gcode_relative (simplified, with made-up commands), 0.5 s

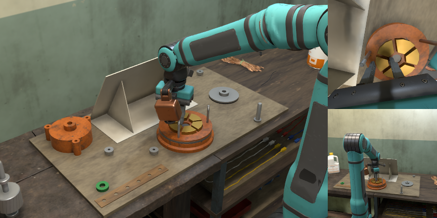R 533 21 70, 0 0 -100, -87 -50 0, 40. Camera -311 791 841, 64 -55 -54, -65 -76 0

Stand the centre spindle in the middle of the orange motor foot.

G91 G1 X-12.4 Y-23.2 Z55.8
